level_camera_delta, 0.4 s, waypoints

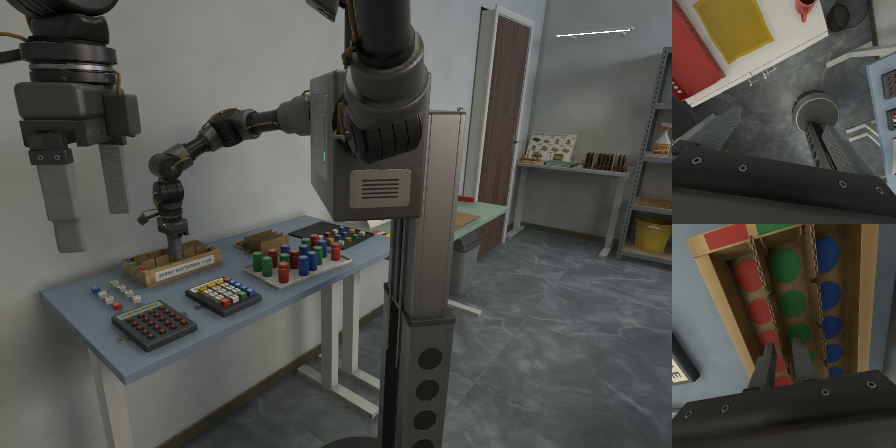R -515 487 1228, 0 100 0, -76 0 65, 22. L -227 111 375, 0 100 0, -18 0 98, 110. Base. Camera 545, 0 30 96, 100 -1 0

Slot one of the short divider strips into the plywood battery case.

R504463504 L500500500 B500500500
